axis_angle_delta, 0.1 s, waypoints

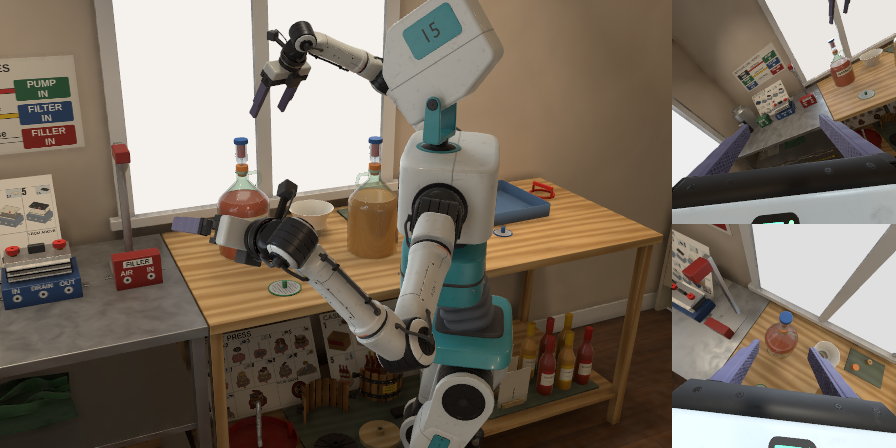R 566 -307 485, 47 -32 -82, -55 -84 1, 90. L 426 482 452, 73 -63 -27, -67 -61 -41, 128. Base. Camera -25 1582 950, 19 -91 -38, -98 -21 1

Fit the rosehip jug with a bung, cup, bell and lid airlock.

done
